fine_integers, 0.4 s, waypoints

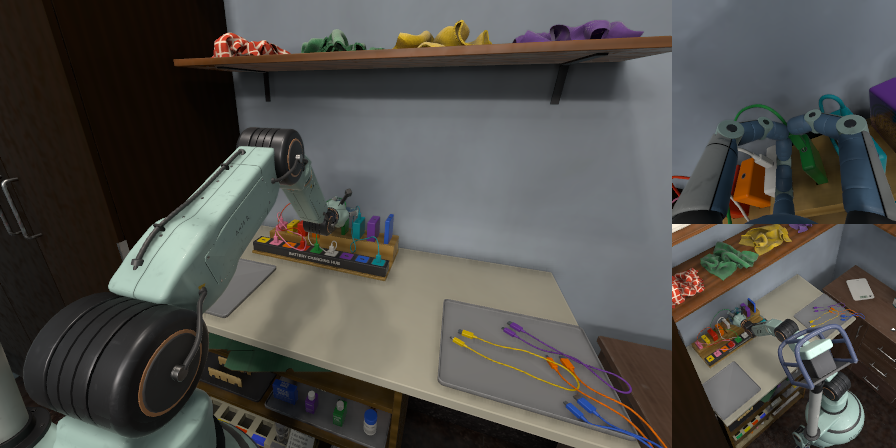R 831 78 156, 98 6 -20, -14 -51 -85, 4, tips 0 -3 133, 14 5 132, -10 6 131. Base. Camera -149 -291 551, 85 35 -40, 38 -93 0
83107,7761,15576,-17801,9607,-14096,377,0,-298,13262,1397,477,13223,-1039,584,13070,0,0,0

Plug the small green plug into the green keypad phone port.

82383,7476,14519,-20523,10986,-11385,0,0,105,12989,687,403,12882,-690,381,12920,1,13,-1
